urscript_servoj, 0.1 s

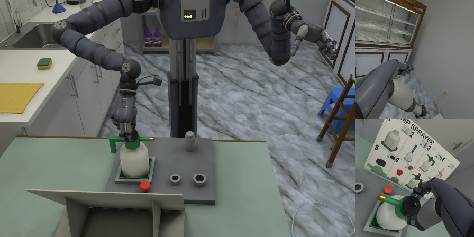R joints 54 68 -76 116 32 -71 85, 499 -342 214, 0 1 -100, 90 -44 -1, 39, tips 15 20 124, 24 74 125, 6 73 126, -11 43 56, -22 42 51. L joints 29 25 -11 131 -2 -92 93, 577 253 481, 78 -36 -52, -48 -87 -12, 96, tips 15 12 123, 21 -106 124, 4 -106 125, -13 -107 122, -28 -104 102. Torso joints 901. Base. Camera 1365 -366 899, -79 18 -59, 23 97 -2
servoj([0.9390, 1.1904, -1.3323, 2.0254, 0.5540, -1.2383, 1.4917]) # right
rq_move(152) # right
set_thumb([0.015, 0.020, 0.124]) # right
set_index([0.024, 0.074, 0.125]) # right
set_middle([0.006, 0.073, 0.126]) # right
set_ring([-0.011, 0.043, 0.056]) # right
set_little([-0.022, 0.042, 0.051]) # right
servoj([0.4995, 0.4300, -0.1898, 2.2937, -0.0302, -1.5992, 1.6318]) # left
rq_move(0) # left
set_thumb([0.015, 0.012, 0.123]) # left
set_index([0.021, -0.106, 0.124]) # left
set_middle([0.004, -0.106, 0.125]) # left
set_ring([-0.013, -0.107, 0.122]) # left
set_little([-0.028, -0.104, 0.102]) # left
set_torso([0.901])
set_base([0.000, 0.000, 0.0000])

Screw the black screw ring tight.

servoj([0.9306, 1.0516, -1.2949, 1.9764, 0.5392, -1.5784, 1.8172]) # right
rq_move(191) # right
set_thumb([0.017, 0.038, 0.120]) # right
set_index([0.023, 0.064, 0.123]) # right
set_middle([0.006, 0.064, 0.123]) # right
set_ring([-0.011, 0.043, 0.055]) # right
servoj([0.4970, 0.4295, -0.1912, 2.2931, -0.0323, -1.5960, 1.6329]) # left
set_torso([0.902])
set_base([0.000, 0.000, -0.0002])
